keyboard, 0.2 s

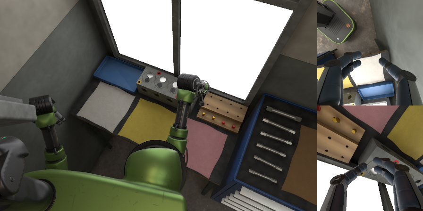R 106 1100 584, -11 98 19, -98 -7 -20, 14, tips 0 -15 144, 12 16 146, -12 16 146. L -561 1033 462, 0 100 0, -69 0 72, 40, tips 0 29 146, 12 -28 147, -12 -28 147. Base. Camera 1247, -6 90 44, 100 7 0

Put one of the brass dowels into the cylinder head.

R> d21 f2 s20 k4 q2 l2 thumb 0 -1 1 index 0 0 1 middle 0 0 1 L> x1
